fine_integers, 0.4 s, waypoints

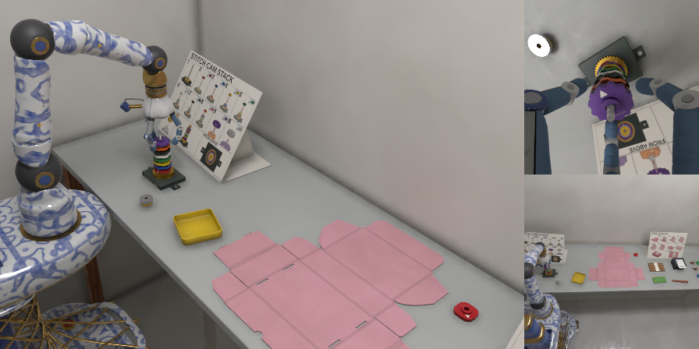R 415 0 911, -1 0 -100, 87 49 0, 64, tips 0 -40 147, 35 20 147, -35 20 147. Base. Camera -276 -1291 1719, 54 64 -54, 77 -63 2
41492,-5,91119,-15786,-27090,29,6427,0,-4010,14653,3494,2007,14671,-3469,1994,14712,0,0,0

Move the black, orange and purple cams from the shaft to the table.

41518,-35,89338,-15793,-27117,-24,6442,0,-3990,14652,3498,2017,14665,-3481,1990,14706,1,0,0
